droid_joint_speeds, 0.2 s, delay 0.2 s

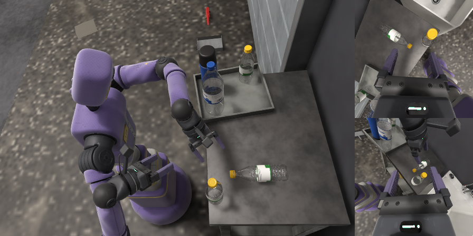R joints 32 61 39 137 -73 90 -14, 271 -198 375, 69 61 -40, 72 -54 43, 68. L joints 107 3 -79 80 -100 72 14, 413 -138 291, 42 -44 -80, -87 -45 -21, 68. Torso joints 391. Camera 444 -456 1085, -16 49 -86, 99 2 -17

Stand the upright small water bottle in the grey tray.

[0.01, 0.01, -0.01, 0.01, 0.00, -0.01, 0.01, 0.00, -0.15, -0.30, -0.02, -0.39, 0.03, -0.13, 0.06, 0.00, 0.000]
